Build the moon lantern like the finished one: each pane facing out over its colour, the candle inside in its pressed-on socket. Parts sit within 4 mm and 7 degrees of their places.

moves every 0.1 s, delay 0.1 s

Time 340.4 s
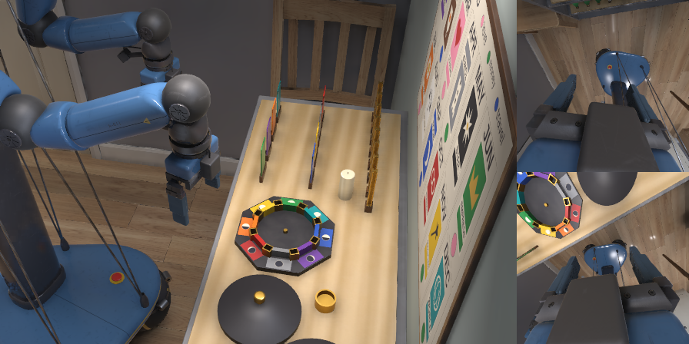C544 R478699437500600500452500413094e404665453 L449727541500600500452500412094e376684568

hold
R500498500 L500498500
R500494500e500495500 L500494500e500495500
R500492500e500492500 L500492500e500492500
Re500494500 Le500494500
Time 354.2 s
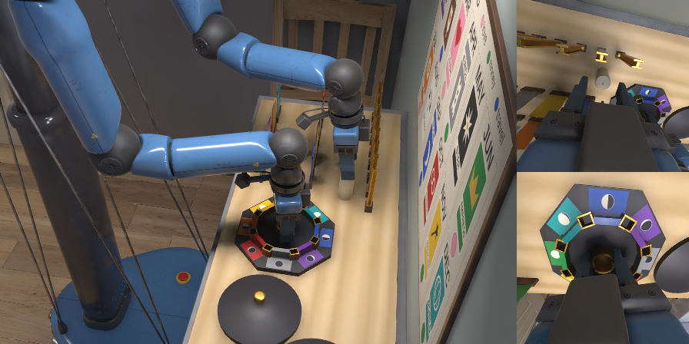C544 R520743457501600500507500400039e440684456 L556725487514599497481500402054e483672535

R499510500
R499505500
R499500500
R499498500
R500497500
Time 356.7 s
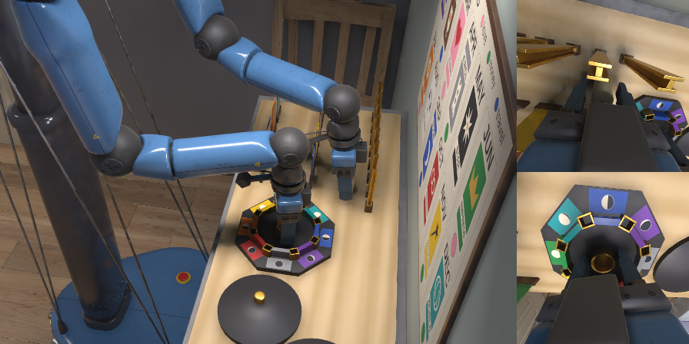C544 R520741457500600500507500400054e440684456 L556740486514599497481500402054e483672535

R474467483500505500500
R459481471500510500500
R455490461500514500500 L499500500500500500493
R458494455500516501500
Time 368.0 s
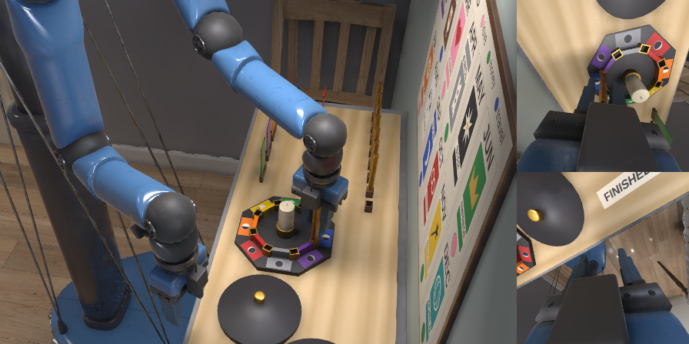C544 R474724397500600500449500414054e425685458 L535727448500600500416500555028e486657510

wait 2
L500496500
L500478500
L501458502
L509451511500497500500
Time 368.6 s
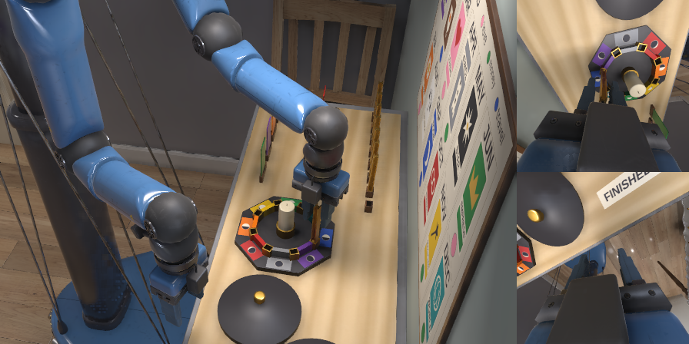C544 R474724397500600500449500414054e425685458 L535720447500600500416500555028e486658510

L520454523500494500500
L531470536500490500500
L540488546500485500500
L543500550501483500500
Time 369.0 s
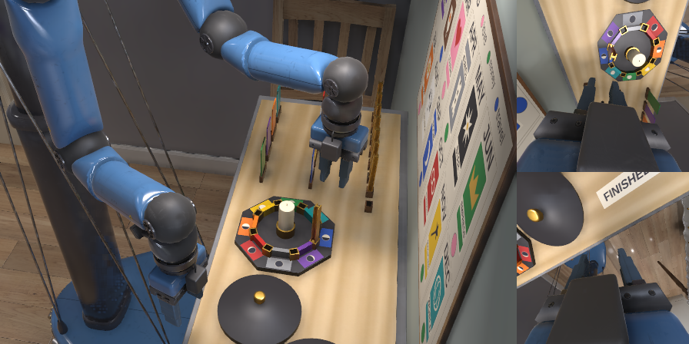C544 R474724397500600500449500414054e425685458 L545704459500600500410500545028e489659515

L543506550501483500500
L541510548500486500500
L537513543500489500500
L526518530500494500500
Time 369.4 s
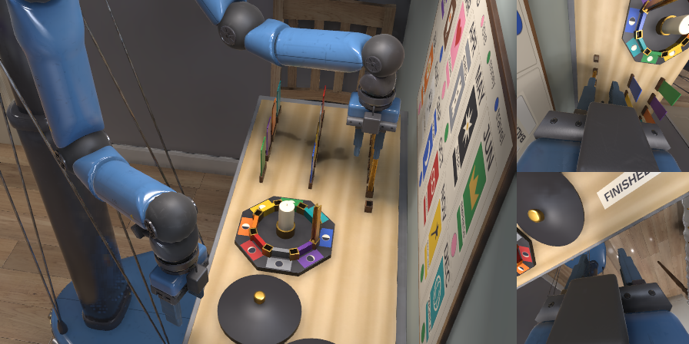C544 R474724397500600500449500414054e425685458 L564707481500600500403500523028e497659525

L514521517
L505513506501499499500
hold
hold
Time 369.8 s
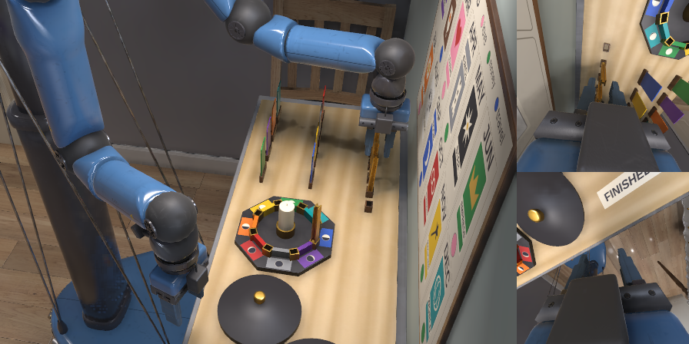C544 R474723397500600500449500414054e425685458 L569714487500600500402500518028e501658529

L499500500
L500503500
L500515500
L500528500499501500500
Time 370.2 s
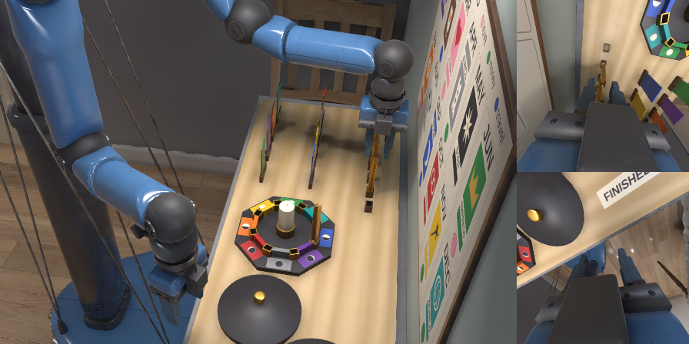C544 R474724397500600500449500414054e425685458 L569715487500600500402500518028e501659528

L499532500
L500528499
L500519499
L500510500
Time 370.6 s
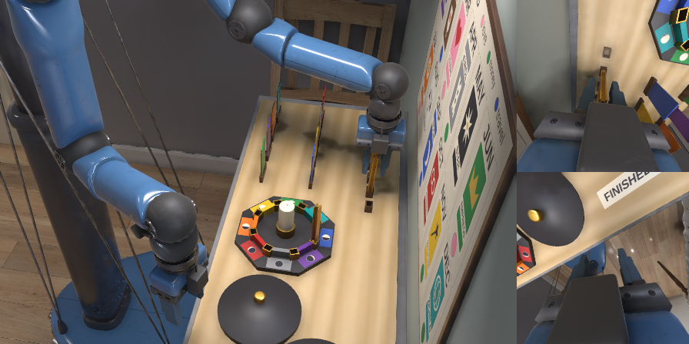C544 R474724397500600500449500414054e425685458 L569728487500600500402500519028e501658528

hold
hold
L499500500500500500472
hold
L500500500
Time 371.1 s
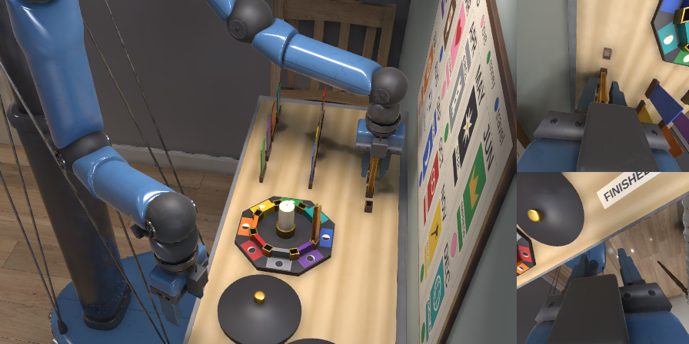C544 R474724397500600500449500414054e425685458 L569730487500600500402500519028e502658528

hold
hold
hold
L500496500
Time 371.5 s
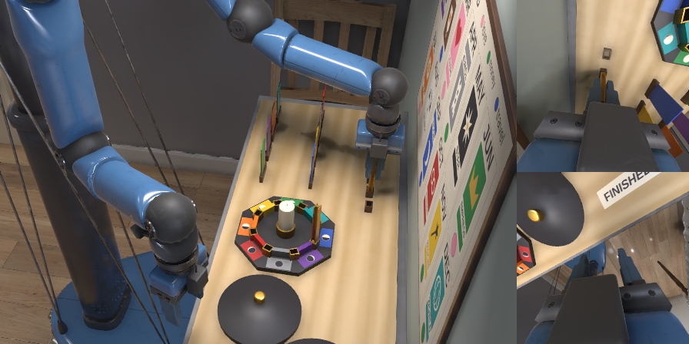C544 R474724397500600500449500414054e425685458 L569730487500600500402500519010e502658528

L499481500
L497466500500499500500
L486463499500495500500
L473468496500490500500
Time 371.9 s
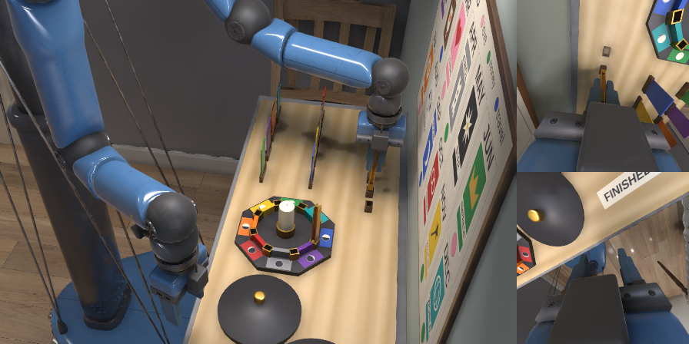C544 R474724397500600500449500414054e425685458 L569722487500600500402500519010e500659529

L462484485501487500500
L457498474501484501500
L458505464500483501500
L462506460500484501500
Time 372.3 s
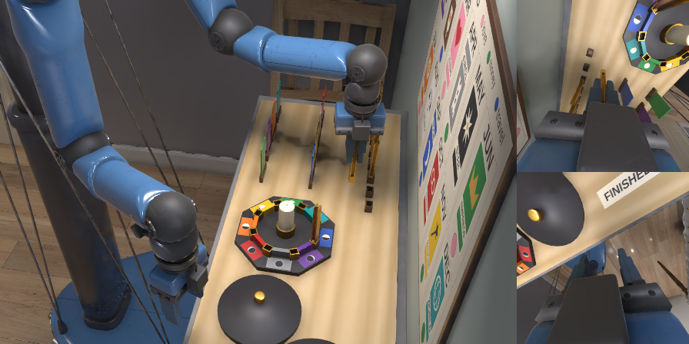C544 R474723397500600500449500414054e425685458 L554714481501600500400501500010e491666528

L468506460500488500500
L473506465500492500500
L482509477
L492512488499499500500
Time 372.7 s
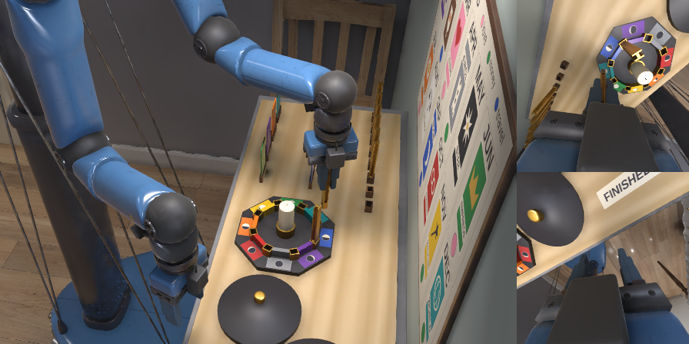C544 R474724397500600500449500414054e425685458 L539717464500600501402500481010e484666521

L498509496
hold
L500500501
hold
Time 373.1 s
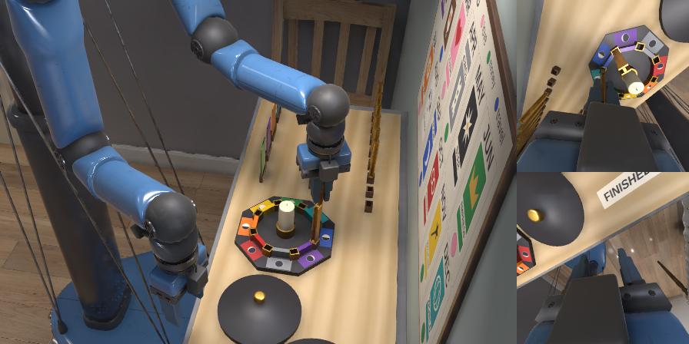C544 R474723397500600500449500414054e425685458 L537721461500600500402500480010e484665520

hold
hold
hold
L500500500
L500502499
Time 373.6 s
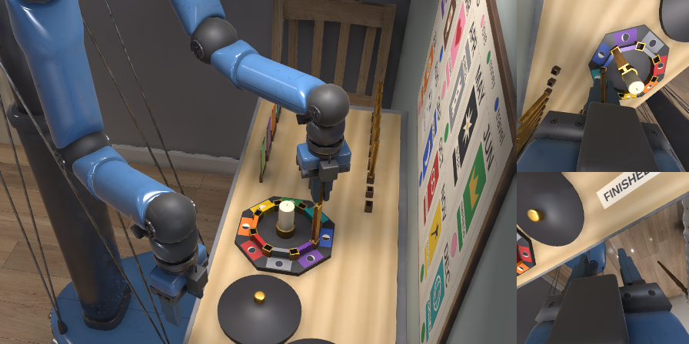C544 R474724397500600500449500414054e425685458 L537721461500600500402500480010e484666520

L500504499
L500505500
L500505501
L499505501
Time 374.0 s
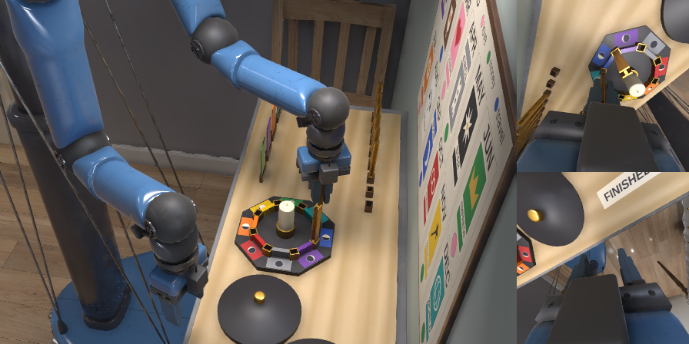C544 R474724397500600500449500414054e425685458 L537723461500600500402500480010e484666520

L500506501
L500506500
L500505500
L500505500
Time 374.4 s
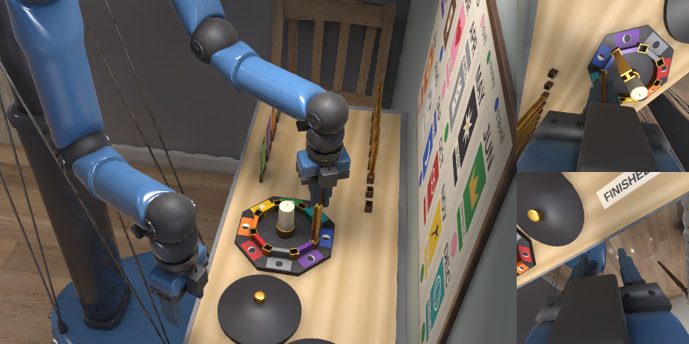C544 R474724397500600500449500414054e425685458 L537726461500600500402500480010e484666520

L500504500500500500518
hold
hold
hold
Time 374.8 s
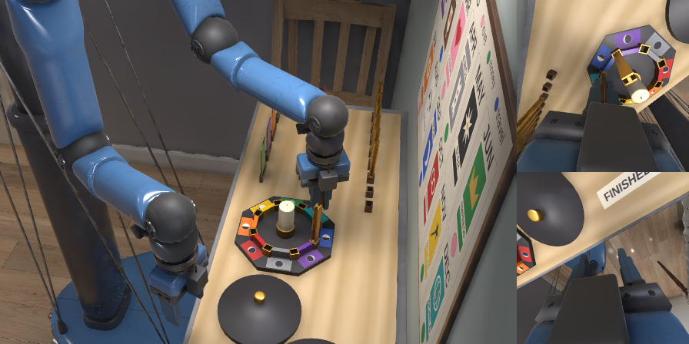C544 R474724397500600500449500414054e425685458 L537727460500600500402500480023e484665520

hold
hold
hold
hold
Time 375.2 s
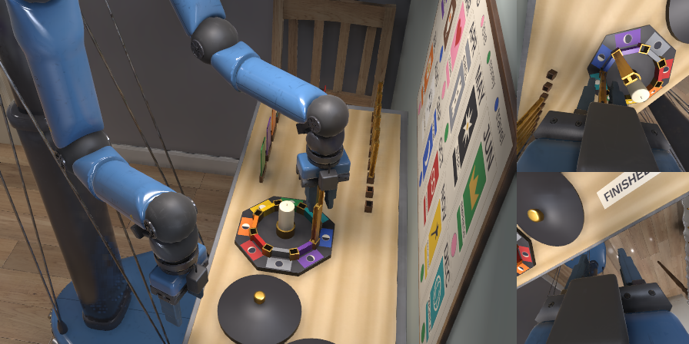C544 R474724397500600500449500414054e425685458 L537727461500600500402500480028e484665520

L500481500
L500461501
L503450504500501500500
L507449509500503500500
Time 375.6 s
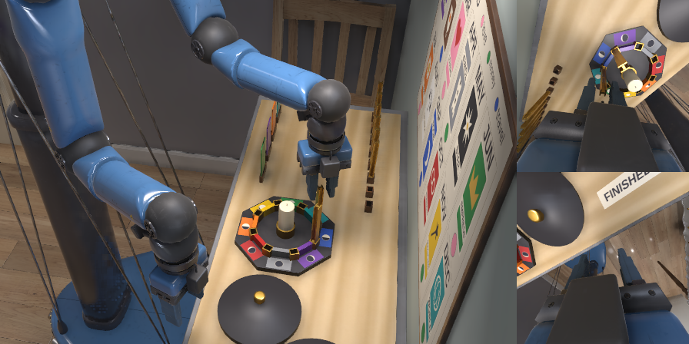C544 R474724397500600500449500414054e425685458 L537716461500600500402500480028e484665520

L518461521500507500500
L530478534501511501500
L537492540501513501500
L539501542500514500500
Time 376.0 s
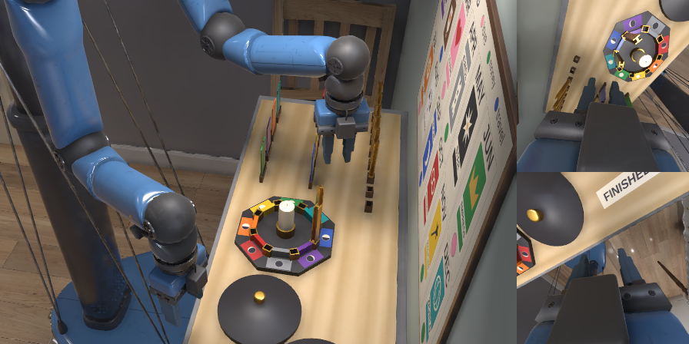C544 R474724397500600500449500414054e425685458 L547701471500600500400500493028e489664522

L538509543500515500500
L537512542500514500500
L534514538500511500500
L530517534500507499500
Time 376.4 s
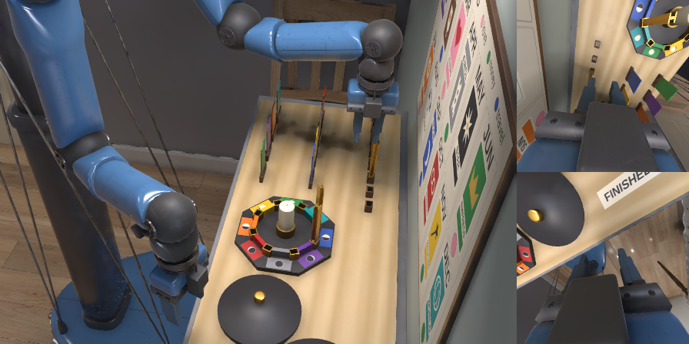C544 R474723397500600500449500414054e425685458 L564706490499600500401499514028e496663530

L520519523501504499500
L510520511
L503512503
L500504500
